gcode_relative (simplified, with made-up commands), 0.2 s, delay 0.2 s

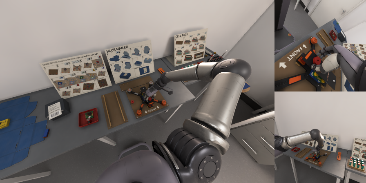R 402 -245 73, 1 -1 -100, -1 100 -1, 31, tips 13 17 105, 20 61 105, 5 61 105, -9 34 55. Base. Head -22 55. Camera 117 -30 665, 53 -21 -82, -38 -93 0

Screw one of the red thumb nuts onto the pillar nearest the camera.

G91 G1 X0.8 Y-0.2 Z-0.3 A0.0 B0.0 C21.9 S22.1
M100 (thumb) 0.1 4.8 0.0
M100 (index) 0.0 -5.6 0.0
M100 (middle) 1.0 -5.2 -0.1
